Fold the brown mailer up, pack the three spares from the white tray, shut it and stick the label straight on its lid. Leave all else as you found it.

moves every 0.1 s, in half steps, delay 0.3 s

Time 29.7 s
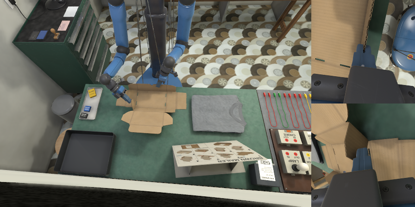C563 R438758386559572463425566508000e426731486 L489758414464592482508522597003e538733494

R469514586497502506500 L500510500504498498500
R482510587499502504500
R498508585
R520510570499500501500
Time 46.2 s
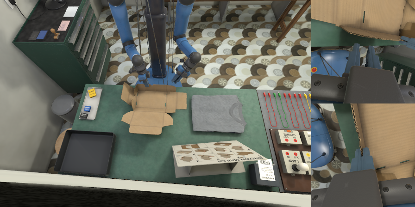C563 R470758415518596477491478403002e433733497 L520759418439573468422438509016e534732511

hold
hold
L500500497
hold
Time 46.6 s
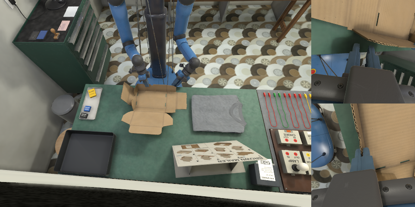C563 R470758415518596477491478403002e433733497 L520765417440573468421439508016e534732512

hold
L498500496
L500500494
L500502494
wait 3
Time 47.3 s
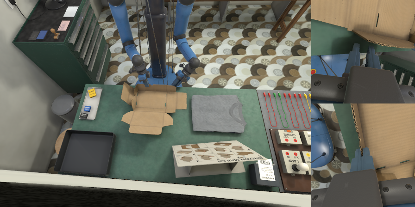C563 R470758415518596477491478403002e433733497 L519765416440573468421439508016e534732511

L500494476501498501484
L500490456503498503500
L494490448503500503500
L489492449503502503500
L481492453
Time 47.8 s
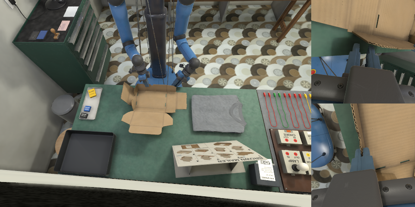C563 R470758415518595477491478403002e433733497 L519764413440573468422438507016e536732506

L473490459501502501500
L463492466503502503500
L458494472
L454496482502502504500
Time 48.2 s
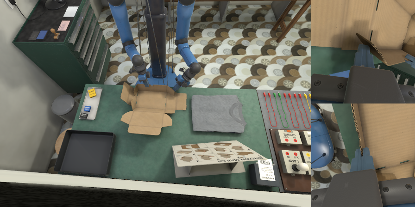C563 R470758415518595476490478403002e433733497 L516762403438573470423437507000e538733496

L453498492502502504500
L456500500503502503500
L461502510503502503500
L465504514
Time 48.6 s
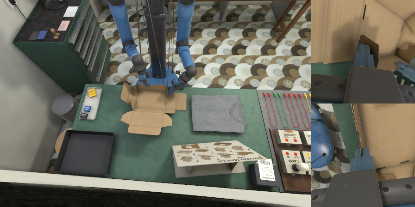C563 R470758415518595476490478403002e433733497 L506761398436571473425435507000e539733492

L469504513502500504500
L482504508
L493502502
hold
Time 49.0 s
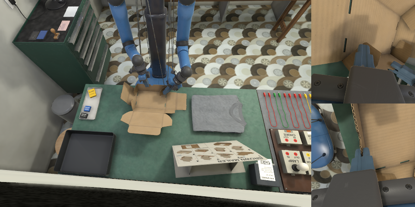C563 R470758415518595476490478403002e433733497 L499761400434571474425434507000e539733494

L503500497
L525498488
L547498478
L562500483
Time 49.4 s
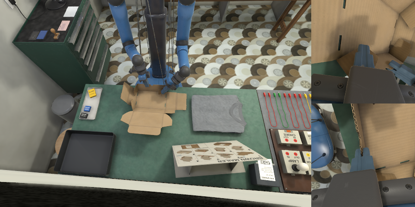C563 R470758415518595476490478403002e433733497 L497761401434570474426433507000e539733495

L563502493
L541502497
hold
hold
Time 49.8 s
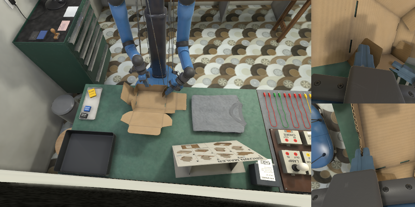C563 R470758415518595476490478403002e433733497 L508761398433570474426433507000e539733491

hold
hold
hold
L518506460506506497500
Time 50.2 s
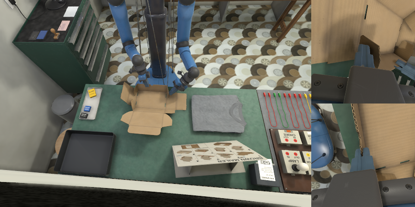C563 R470758415518595476490478403002e433733497 L512761398433570474426433507000e539733491

L537510422511510494500
L546510406512510492500
L546512406514510491500
L544512408512512492500
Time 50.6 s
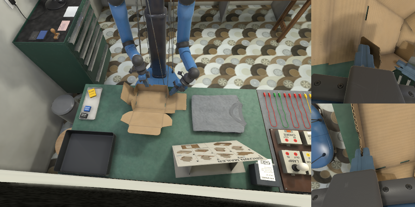C563 R470758415518595476490477403002e433733498 L514762393434572478426434507000e541732479

L540510409511510494500
L527510408508506494500
L512508410507504495500
L487508423503502506500
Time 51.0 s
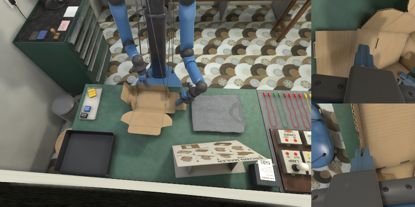C563 R470758415518595476490478403002e433733497 L525765370436577493423437507000e547722453

L466510439501500517500
L454510474502500527500
L452506505501498531500
L466498528499496521500
